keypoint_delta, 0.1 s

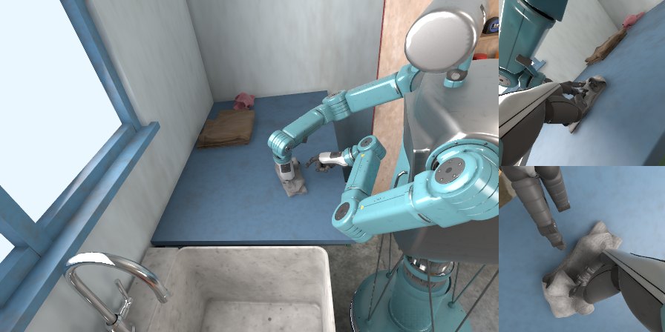R 22 748 923, -3 55 83, 2 84 -55, 4, tips 17 32 126, 21 51 126, 8 51 124. L 147 744 852, -32 94 13, 87 34 -36, 0, tips 33 -78 95, 29 -110 121, 5 -40 64. Base. Camera 1634, -11 61 79, 99 17 0

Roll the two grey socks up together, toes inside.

R500501503500502499500494504t504545476i497473484m497488494 Lt500499500i500499501m500501501 B500500500
